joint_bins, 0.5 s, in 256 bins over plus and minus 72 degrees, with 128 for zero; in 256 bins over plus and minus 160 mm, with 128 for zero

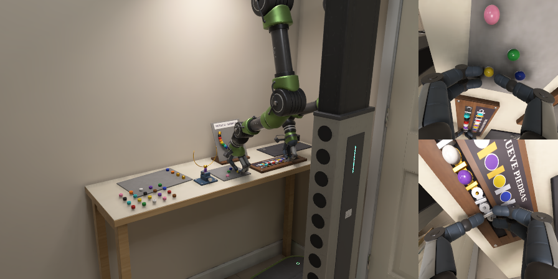R joints -11 -16 84 23 -101 37, 251 -148 814, 0 -2 -100, 88 -47 1, 12, tips 0 -15 129, 12 15 131, -12 13 130. L joints -13 -24 90 -6 -28 -159, 311 155 811, -5 -13 -99, 100 2 -5, 18, tips 0 18 130, 12 -17 130, -12 -17 130. Torso joints 828. Base. Camera -921 1343 1487, 74 -61 -29, -63 -77 -1

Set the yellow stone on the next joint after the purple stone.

128 128 128 128 128 128 39 128 124 129 128 132 128 128 132 128 128 128 128 128 128 128 13 128 126 126 128 130 127 128 129 127 128 128 128 128
